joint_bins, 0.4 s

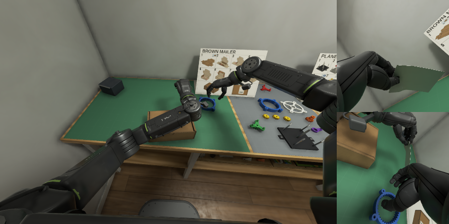R joints 98 45 -105 69 131 -60 -58, 614 -226 138, 1 2 -100, 35 94 2, 39, tips 13 13 104, 17 65 105, 3 65 105, -10 66 102, -23 68 92. L joints 52 -1 -64 83 -42 -81 73, 644 -51 178, 80 18 -58, -56 -12 -82, 0, tips 13 -36 104, 18 -44 105, 4 -45 105, -10 -39 101, -24 -42 92. Torso joints 656. Base. Head 2 47. Camera 138 4 525, 68 2 -74, 4 -100 0

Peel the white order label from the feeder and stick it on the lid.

128 127 128 127 128 128 128 126 128 128 128 128 128 128 128 128 128 128 128 128 128 128 128 128 128 128 128 128 128 128 0 128 128 128 128 128 128 128 128 128 128 128 128 128 128 128 128 91 79 153 128 128
